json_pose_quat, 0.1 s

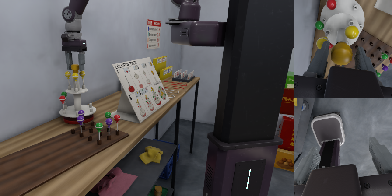R 329 -250 323, 0 0 -100, 0 -100 0, 94. L 260 608 250, -1 0 -100, -47 -89 1, 50. Base. Camera -768 512 401, 93 -22 -28, -22 -98 3
{"right": {"position": [0.329, -0.250, 0.323], "rotation": [0.000, -1.000, 0.000, 0.001], "gripper": 0.094}, "left": {"position": [0.260, 0.608, 0.250], "rotation": [0.002, 0.971, -0.240, -0.003], "gripper": 0.050}, "base": [0.000, 0.000, 0.000]}

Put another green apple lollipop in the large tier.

{"right": {"position": [0.329, -0.249, 0.323], "rotation": [-0.001, -1.000, 0.000, 0.001]}, "left": {"position": [0.259, 0.607, 0.248], "rotation": [0.005, 0.971, -0.238, -0.003]}}
